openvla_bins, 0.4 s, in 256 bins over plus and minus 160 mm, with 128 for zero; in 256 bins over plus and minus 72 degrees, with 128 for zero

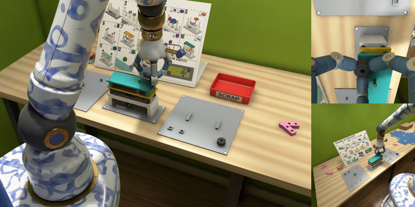R -8 -76 1031, 1 78 63, -82 37 -44, 20, tips 0 -19 132, 15 9 132, -15 8 132. Base. Camera 694, -1 -79 -62

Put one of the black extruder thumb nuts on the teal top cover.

128 130 130 128 128 128 9 128 128 128 129 127 128 128 128 128 128 128 128
